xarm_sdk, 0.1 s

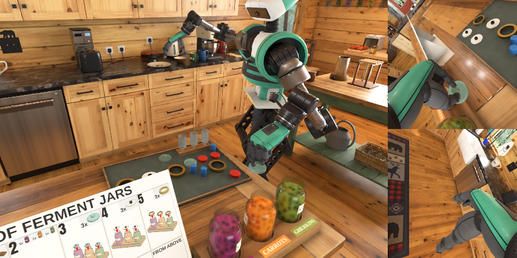R 433 -215 1273, -1 0 -100, 100 -7 -1, 96, tips 15 -12 123, 21 106 124, 4 106 125, -13 107 122, -28 104 102. L 155 585 1111, 0 -1 -100, -95 -30 0, 5, tips 15 -32 124, 16 -59 125, 6 -45 63, -10 -43 56, -22 -42 51. Base. Camera 371 1212 1547, -3 -89 -46, -100 3 1
right.set_servo_cartesian([432.7, -214.9, 1272.6, -179.7, 0.2, 85.8])
right.set_gripper_position(850)
right.move_thumb(15.0, -12.1, 123.1)
right.move_index(21.1, 105.7, 124.2)
right.move_middle(4.0, 106.3, 125.3)
right.move_ring(-12.5, 106.7, 121.6)
right.move_little(-28.1, 104.4, 102.2)
left.set_servo_cartesian([155.1, 585.4, 1111.2, -180.0, -0.6, -72.4])
left.set_gripper_position(44)
left.move_thumb(15.1, -32.4, 124.0)
left.move_index(16.0, -59.2, 125.3)
left.move_middle(6.2, -45.4, 62.6)
left.move_ring(-9.7, -42.5, 55.9)
left.move_little(-21.9, -41.6, 50.8)
base.move(0.0, 0.0, 0.0)

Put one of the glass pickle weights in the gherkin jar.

right.move_thumb(14.9, -12.0, 123.1)
left.set_servo_cartesian([108.3, 612.5, 1125.2, -180.2, -0.1, -65.9])
left.set_gripper_position(0)
left.move_thumb(16.9, -47.1, 119.3)
left.move_index(18.1, -45.5, 120.5)
left.move_middle(6.1, -45.1, 63.2)
left.move_ring(-9.8, -42.7, 55.8)
left.move_little(-21.4, -41.2, 51.4)
base.move(-0.1, -0.1, 0.0)
